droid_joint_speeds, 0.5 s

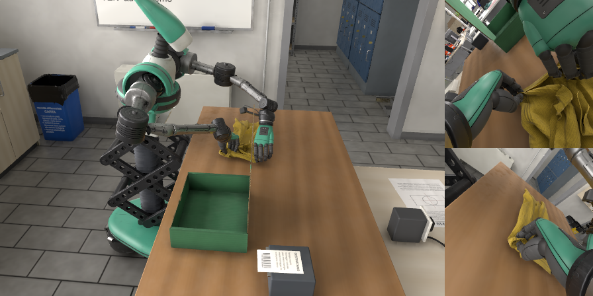R joints 60 89 -66 126 118 -47 -60, 376 -208 817, 1 13 -99, 20 97 13, 0, tips 12 51 118, 21 60 126, 3 60 126, -13 54 122, -28 54 109. L joints 94 -13 -93 43 113 -57 -51, 519 -232 816, 1 0 -100, 14 99 0, 0, tips 16 -49 120, 20 -61 126, 4 -55 125, -12 -51 122, -28 -52 109. Torso joints 180. Base. Camera 484 -1538 1597, -8 87 -49, 100 9 1

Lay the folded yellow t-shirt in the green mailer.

[0.02, 0.02, 0.02, 0.03, 0.01, -0.02, 0.03, 1.00, 0.000, 0.000, 0.000, 0.000, 0.000, 0.000, 0.000, 0.000, 0.000, 0.000, 0.000, 0.000, 0.000, 0.000, 0.000, 0.03, 0.06, 0.00, 0.10, 0.01, 0.02, 0.04, 1.00, 0.000, 0.000, 0.000, 0.000, 0.000, 0.000, 0.001, 0.002, -0.001, 0.000, 0.000, 0.000, 0.000, 0.000, 0.000, 0.001, 0.000, 0.000, 0.000]
